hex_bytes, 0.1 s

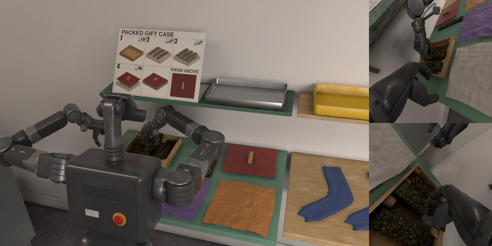R -212 968 1489, 7 97 23, -96 0 29, 36, tips 15 20 124, 24 72 125, 6 71 126, -10 42 58, -22 42 52. L -415 901 1403, 2 100 9, -89 6 -44, 46, tips 15 -16 125, 24 -77 125, 7 -77 126, -10 -40 66, -21 -39 59. Base. Camera 1788, -2 50 86, 100 5 0

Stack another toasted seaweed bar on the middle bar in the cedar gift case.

7FE805804800800800C7380080080080080080080080080080080080080080080080080080080080080084F800800800800800800800800800800800800800800800800800800
